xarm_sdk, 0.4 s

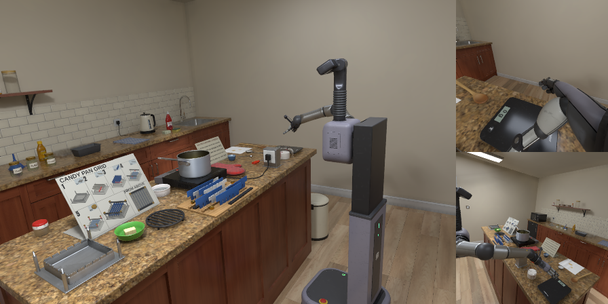R 640 -453 160, 71 6 -70, 9 -100 0, 81, tips 12 -31 89, 18 110 90, 3 111 91, -11 111 88. Base. Camera -592 1571 657, 65 -71 -26, -75 -66 -8
arm.set_servo_cartesian([639.6, -452.9, 160.2, 179.9, -45.3, 5.1])
arm.set_gripper_position(850)
arm.move_thumb(12.3, -30.9, 88.8)
arm.move_index(17.9, 110.0, 89.8)
arm.move_middle(3.2, 110.6, 91.2)
arm.move_ring(-10.7, 110.7, 88.0)
base.move(0.0, 0.0, 0.0)

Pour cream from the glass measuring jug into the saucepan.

arm.set_servo_cartesian([639.1, -453.9, 160.0, 179.9, -45.3, 5.0])
arm.move_thumb(12.3, -30.8, 88.8)
arm.move_index(17.5, 109.9, 90.1)
arm.move_middle(3.2, 110.8, 91.1)
arm.move_ring(-10.6, 110.8, 87.9)
base.move(2.3, 115.5, -5.6)
